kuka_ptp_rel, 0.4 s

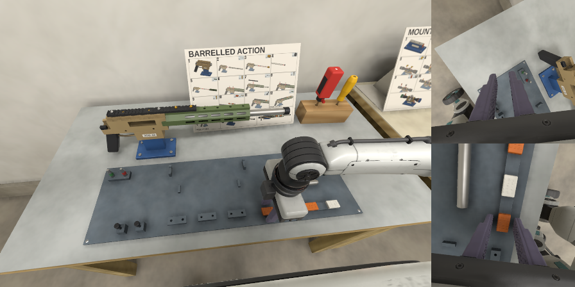R joints 67 50 -92 131 66 -85 -8, 306 -175 828, 0 0 -100, -100 -1 0, 38. L joints 107 97 -83 131 94 -95 -76, 352 400 1064, 31 0 -95, 89 -34 29, 22. Torso joints 381. Base. Head -6 51. Camera 146 -8 1344, 63 -7 -78, -10 -99 0

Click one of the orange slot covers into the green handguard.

R: PTP_REL {A1 -0.13, A2 -0.03, A3 -0.09, A4 -0.08, A5 -0.18, A6 0.10, A7 -0.01}
R: GRIP(0.0)
